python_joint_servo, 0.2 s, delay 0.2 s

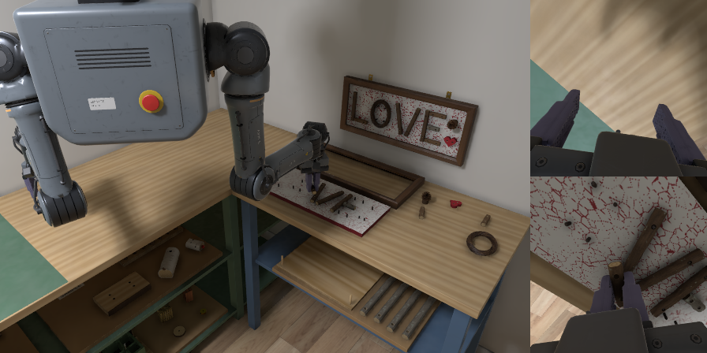R joints -2 -3 41 96 -18 -93 -29, 338 -468 65, 0 0 -100, 10 -99 0, 15. L joints -16 -9 29 120 -1 -101 -38, 286 390 130, 0 0 -100, -14 -99 0, 94. Torso joints 645. Base. Camera -892 -227 869, 85 -5 -52, -7 -100 -2
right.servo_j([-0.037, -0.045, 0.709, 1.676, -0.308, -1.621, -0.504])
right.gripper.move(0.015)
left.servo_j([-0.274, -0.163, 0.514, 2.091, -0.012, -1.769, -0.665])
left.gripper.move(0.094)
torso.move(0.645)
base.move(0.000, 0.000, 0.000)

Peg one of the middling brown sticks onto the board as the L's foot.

right.servo_j([-0.001, -0.023, 0.574, 1.630, -0.396, -1.623, -0.586])
right.gripper.move(0.000)
